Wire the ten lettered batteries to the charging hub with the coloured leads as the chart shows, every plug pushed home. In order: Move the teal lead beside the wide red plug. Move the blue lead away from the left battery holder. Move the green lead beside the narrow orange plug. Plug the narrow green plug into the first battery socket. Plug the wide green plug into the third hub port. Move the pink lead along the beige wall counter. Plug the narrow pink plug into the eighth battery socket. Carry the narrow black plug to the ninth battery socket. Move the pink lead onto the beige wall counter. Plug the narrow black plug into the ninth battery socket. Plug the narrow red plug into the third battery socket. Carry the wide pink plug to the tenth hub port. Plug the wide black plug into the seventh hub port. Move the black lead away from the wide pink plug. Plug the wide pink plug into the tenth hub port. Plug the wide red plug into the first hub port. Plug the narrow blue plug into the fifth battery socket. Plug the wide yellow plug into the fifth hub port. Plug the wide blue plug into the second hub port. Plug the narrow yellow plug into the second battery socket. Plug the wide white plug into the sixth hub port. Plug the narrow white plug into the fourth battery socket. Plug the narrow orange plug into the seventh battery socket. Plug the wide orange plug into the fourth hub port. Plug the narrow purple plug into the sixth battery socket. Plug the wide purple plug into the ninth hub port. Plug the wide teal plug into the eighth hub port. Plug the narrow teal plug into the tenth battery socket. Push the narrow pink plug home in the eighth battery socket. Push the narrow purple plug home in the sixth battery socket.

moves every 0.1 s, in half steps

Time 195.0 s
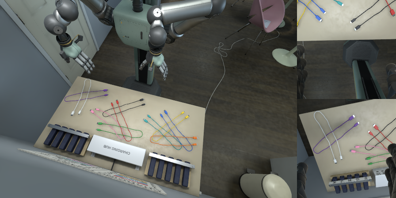C562 R415653383500600501594500465126t500425645i523574647m500574647r477574647e407583460 L519657378501600500406501535126t500576645i523426647m500426647r477426647e582586419

R499498504 L500498502
Li500498499r500498499
Li500490495r500490495
R500500502 Li500486493r500486493
Li500480489r500480489
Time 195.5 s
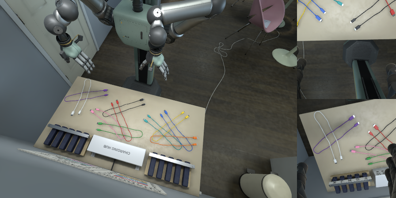C562 R415653383500600501594500465126t500425645i523574647m500574647r477574647e407583460 L519657378501600501406500535126t500576645i523416642m500426647r477416642e582586419

Li500484491r500484491
Li500487491r500487491
Li500491492r500491492
hold
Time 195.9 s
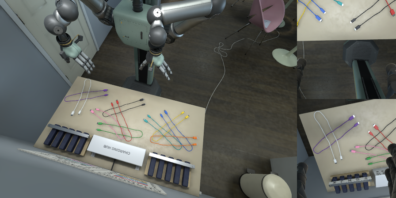C562 R415653383500600501594500465126t500425645i523574647m500574647r477574647e407583460 L519657378501600501406500535126t500576645i523401632m500426647r477401632e582586419

hold
Ri500503499r500503499
Ri500511495r500511495 Li500499500r500499500
Ri500517491r500517491
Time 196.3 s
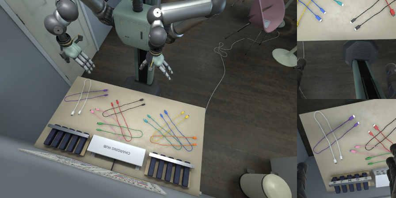C562 R415653383500600501594500465126t500425645i523579645m500574647r477579645e407583460 L519657378501600501406500535126t500576645i523397628m500426647r477397628e582586419

Ri500520489r500520489
Ri500514491r500514491
Ri500513490r500513490
Ri500506495r500506495
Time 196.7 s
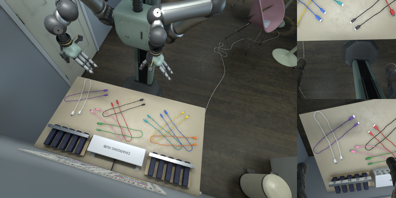C562 R415653383500600501594500465126t500424645i523595635m500574647r477595635e407583460 L519657378501600501406500535126t500576645i523398629m500426647r477398629e582586419

Ri500509492r500509492
hold
R499494504i500504496r500504496 L499494504
R499482504i500503497r500503497e501486496 L499482504e496484497
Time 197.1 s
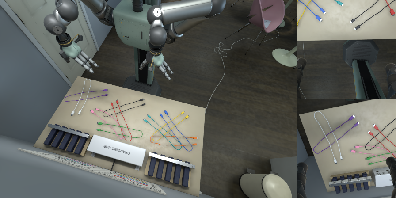C562 R415652383500600501594500465126t500424645i523600631m500574647r477600631e407583460 L519656378501600501406500535126t500576645i523398629m500426647r477398629e582585419

R499468504i500503497r500503497e501468496 L499468504e499468496
R500454502i500503498r500503498e503458496 L499454504e496456497
R500446502e509456495 L499446504e494452501
R499450504i500503497r500503497e509458495 L500448502e494454501
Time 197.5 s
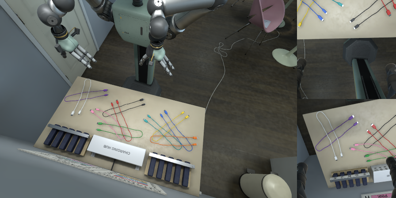C562 R415642383500600501594500465126t500424645i523601630m500574647r477601630e408574460 L519646378501600501406500535126t500576645i523398629m500426647r477398629e581577419

R499454504i500501499r500501499e505460495 L500452502e494458499
R500458502i500501499r500501499e503462494 L500458502e496460497
R500460502e501462494 L500460502e497460495
R499460504e501460496 L500460502e497460495
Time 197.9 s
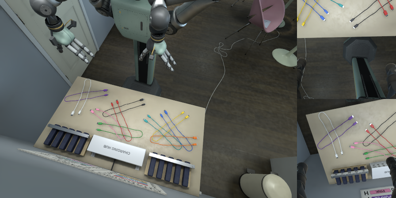C562 R415633382500600501594500465126t500424645i523603629m500574647r477603629e408565460 L519637378501600501406500535126t500576645i523398629m500426647r477398629e581568419

R499458504e501460496 L499458504e496458497
R499464504e497464495 L499464504e499462496
R499478504e491472495 L499476504e501470492
R500492502
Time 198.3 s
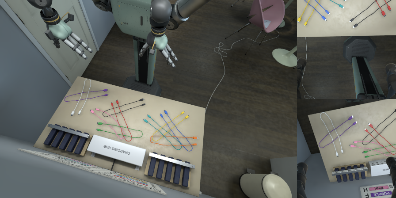C562 R415627383500600501594500465126t500424645i523603629m500574647r477603629e407557460 L519630378501600500406501535126t500576645i523398629m500426647r477398629e582559419

hold
hold
hold
hold
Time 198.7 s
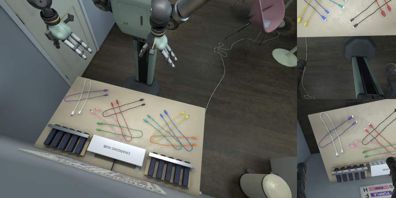C562 R415627382500600501594500465126t500424645i523603629m500574647r477603629e407556460 L519631378501600501406500535126t500576645i523398629m500426647r477398629e582559419

R483520518t500503500m500498500 Lt500497500m500503500
R463546531498496500500t500506500m500494500 Lt500494500m500506500
R443570542496490501500t500509500m500491500 Lt500491500m500509500
R429588552494482501500t500510500m500489500 Lt500490500m500510500
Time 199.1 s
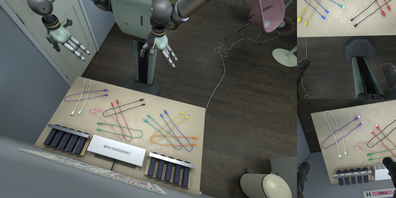C562 R406639389499600499596500470117t500431645i523603629m500566647r477603629e395560465 L519631378501600501406500535117t500569645i523398629m500434647r477398629e582559419

R427592555492476501500t500510500m500489500e407538552 Lt500490500m500511500
R429592556490474502500t500508500m500489500e405554554 Lt500492500m500511500
R431592554490470502500t500507499m500489499e401572553 Lt500493500m500511500
R431594554490468502500t500506499m500489499e404584558 Lt500494500m500511500
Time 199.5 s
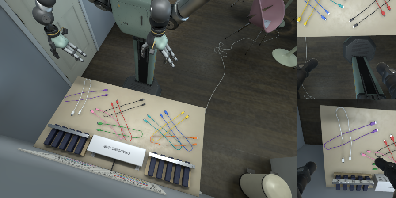C562 R390660401499600491600500492094t500441645i523603629m500553647r477603629e373572478 L519630378501600501406500535095t500559646i523398629m500447647r477398629e582559419

R431592554488468500500t500506499m500489499e411596563 Lt500494499m500511499
R429592554488468500500t500507500m500489496e422602571 Lt500493499m500511495
R427594555488468500500t500508500m500489491e433610577 Lt500492499m500511490
R429594556490468498500t500509500m500489487e445614579 L502498502t500492500m500511487
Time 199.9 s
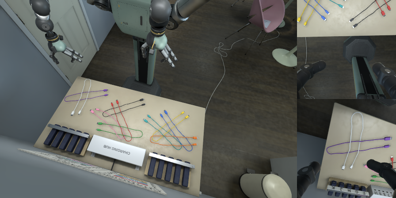C562 R374681412503598482599499516073t500448645i523603629m500538641r477603629e356594494 L519630378501600501406500535073t500552645i523398629m500461640r477398629e582559419

R431594556490472498500t500509498m500489488e461612579 Lt500491498m500511488
R431592552490476498500t500509494m500490492e476606577 Lt500491495m500510493
R436584547494482501500t500509492m500490497e489584559 Lt500490492m500510497
R445572542496488501500t500509489m500491499e497560546 Lt500491489m500510499
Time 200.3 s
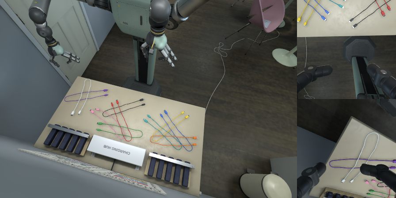C562 R359700423508597478595500532050t500459640i523603629m500526631r477603629e350617511 L518630378501600501406501535050t500541640i523398629m500473631r477398629e582559419

R458556534t500510488m500495500e501540535 Lt500490487m500506499
R470540526t500510491m500495500e501524520 Lt500490491m500505500
R486520512t500509495 Lt500492495m500502500
R497504506t500507499m500498500 Lt500493499
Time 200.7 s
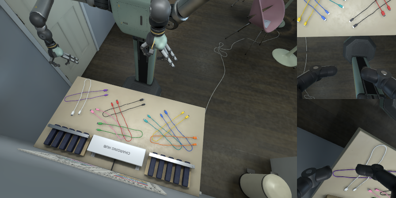C562 R353708428508597477594500534033t500471628i523603629m500521631r477603629e350623516 L519630378501600501406501535033t500530629i523398629m500479631r477398629e582559419

Rt500506500 Lt500494500
Rt500507501 Lt500493501
Rt500504499i500499501m500495498r500499501 Lt500496499m500505498
Rt500501500i500500501m500500499r500500501 Lt500499500m500501500
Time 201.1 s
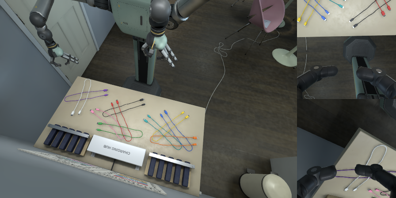C562 R353708428508597477594500533025t500476629i523603629m500519630r477603629e350624517 L519630378501600501406501535025t500524629i523398629m500481630r477398629e582559419

R504496501t500502500m500501500 L504498503t500498500
R506494501m500502501 L506498503
hold
Ri500501499r500501499 Lm500499500
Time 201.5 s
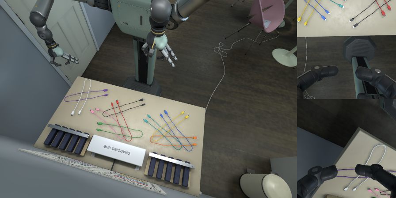C562 R354708428508597477594500533025t500478629i523601630m500520631r477601630e350623517 L519630378501600501406501535024t500522629i523398629m500480631r477398629e582559419

hold
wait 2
L502502502
L500506502502498502500
L498512500504498503500
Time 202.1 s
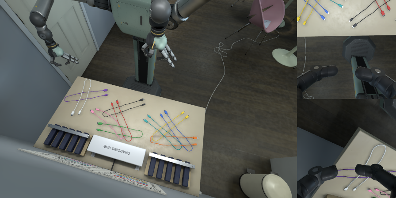C562 R354708428508597477594500533025t500478629i523602630m500520631r477601630e350623517 L518631379500600501406499534025t500522629i523398629m500480631r477398629e582560418

L496518499503498505500
L494522499505496505500e508522473
L492526499507494507500e509530465
L490532498507494509500e511532465
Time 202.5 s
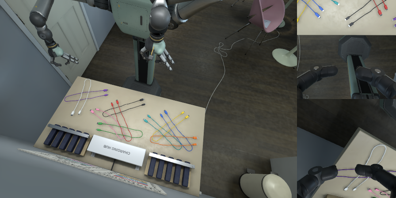C562 R354708428508597477594500533025t500478629i523601630m500520631r477601630e350623517 L516637378496600506405494531025t500522629i523398629m500480631r477398629e584564413

L488536500509492509500e513536466
L488540500511490510500e514542462
L488542500510490512500e516548462
L488544502512488512500e520554463
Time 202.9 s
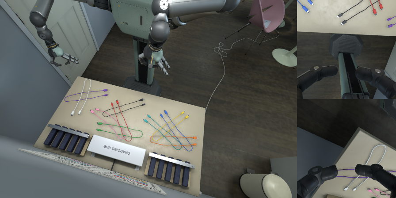C562 R354708428508597477594500533025t500478629i523601630m500520631r477601630e350623517 L512646378488598513404485523025t500522629i523398629m500480631r477398629e587573405

L488548502514484512500e522560463
L488548502514480512500e523562467
L490550502514478514500e527566472
L493552503516476515500e528572476
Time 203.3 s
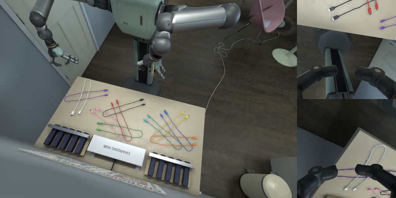C562 R354708428508597477594500533025t500478629i523601630m500520631r477601630e350623517 L509657378476595521404474506025t500522629i523398629m500480631r477398629e592586398

L495554503518472513500e531576481
L498552502518470513500e534576489
L502552500518466513500e537576498
L508552499519462511500e540576506
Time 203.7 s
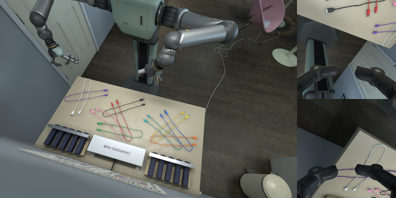C562 R354708428508597477594500533025t500478629i523601630m500520631r477601630e350623517 L508669378462589527408467479025t500522629i523398629m500480631r477398629e600603396

L514552500521460509500e540570514
L520554499521458507500e543566523
L525552498519456505500e540562528
L531552497520454503500e543558535
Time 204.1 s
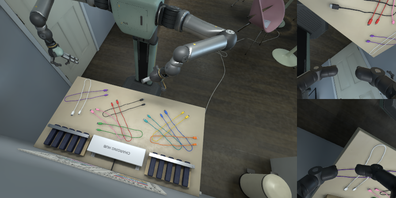C562 R354708428508597477594500533025t500478629i523601630m500520631r477601630e350623517 L512680378450582526422470446025t500522629i523398629m500480631r477398629e609618400

L539552496520454501500e540550541
L545550497518454499500e537540546
L553550498519450497500e540530553
L559546499519450495500e536518556
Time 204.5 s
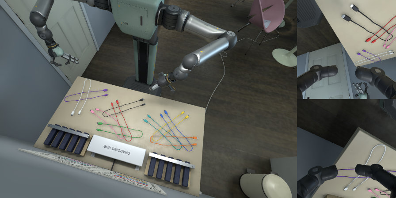C562 R354707428508597477594500533025t500478629i523601630m500520631r477601630e350624517 L522692376443580518447481417025t500522629i523398629m500480631r477398629e618627411

L565546500517452493500e534508556
L569542501515454492500
L573538501514454490500
L574536505512456488500
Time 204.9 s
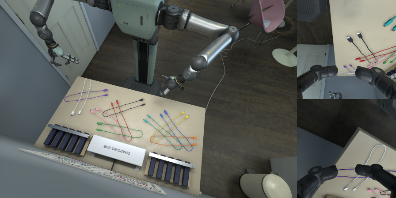C562 R354708428508597477594500533025t500478629i523601630m500520631r477601630e350624517 L537701376444583508479494402025t500522629i523398629m500480631r477398629e626628424

L576532508512458486500e520484552
L576524508510460485500
L578522508509460483500
L576516508509464483500e510466538
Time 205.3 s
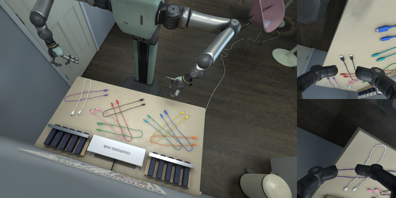C562 R354708428508597477594500533025t500478629i523601630m500520631r477601630e350623516 L553707377453588498509503400025t500522629i523398629m500480631r477398629e630625435

L571512509507468483500e504438527
L571510511507468483500e500436524
L569506511505468483500e498446524
L559502509502474486500e497462520
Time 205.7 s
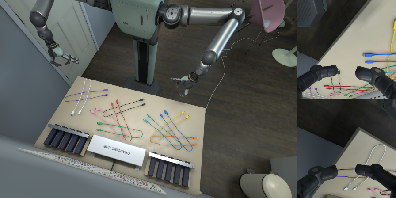C562 R354708428508597477594500533025t500478629i523601630m500520631r477601630e350623516 L568709378465593492531504405025t500522629i523398629m500480631r477398629e630613441

L551498508502480488500e496468516
L547498507502482488500e494468511
L538498506502484488500e495474505
L532496505502486490500e495478503
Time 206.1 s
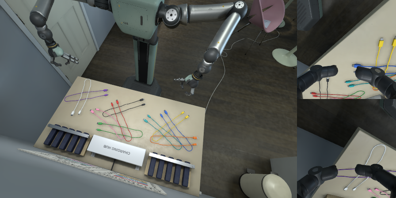C562 R354707428508597477594500533025t500478629i523601630m500520631r477601630e350623516 L578709379474596489544502410025t500522629i523398629m500480631r477398629e629606444

L527496506501490492500e495482503
L521496505499492494500e497486506
L514496504499494496500e497488504
L508498503
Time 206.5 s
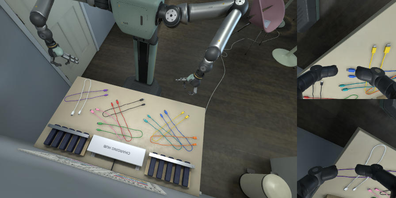C562 R354708428508597477594500533025t500478629i523601630m500520631r477601630e350623516 L582708379479597488549500413025t500522629i523398629m500480631r477398629e629602446

hold
hold
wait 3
L498498502
hold
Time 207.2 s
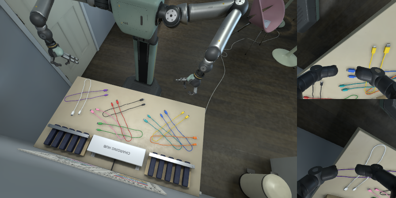C562 R354708428508597477594500533025t500478629i523601630m500520631r477601630e350623516 L582708379479597488549500413025t500522629i523398629m500480631r477398629e629602446

hold
hold
R511480492
R528464478
R558476452500498500500
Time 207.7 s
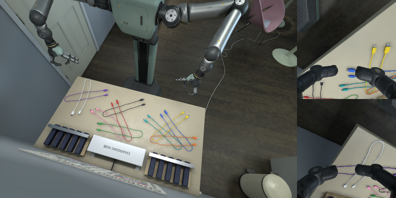C562 R357704425508597477594500533025t500478629i523601630m500520631r477601630e350622514 L581708379479597488549500413025t500522629i523398629m500480631r477398629e629602446

R583502432500496498500
R593516421500494498500e505464391
R593518421500494498500
R593518421500494498500
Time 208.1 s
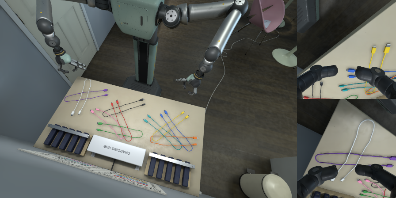C562 R375706408510597478593499537025t500478629i523601630m500520631r477601630e350615493 L582708379479597488549500413025t500522629i523398629m500480631r477398629e629603446

R595520422500492498500
R591520423501492496500
R591518423499492496500e541496391
R593520421498492498500e552498389
